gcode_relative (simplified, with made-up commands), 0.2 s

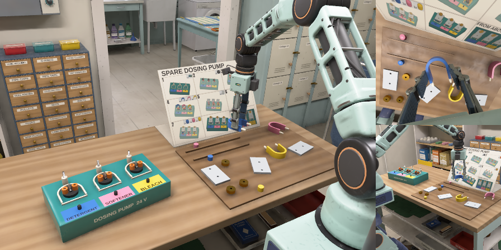R 607 -148 123, 1 0 -100, 51 -86 1, 57. Base. Camera -208 512 635, 78 -43 -46, -47 -88 3

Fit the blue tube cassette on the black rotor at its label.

G91 G1 X-8.4 Y58.2 Z6.4 A0.3 B0.0 C-1.8 S47.0
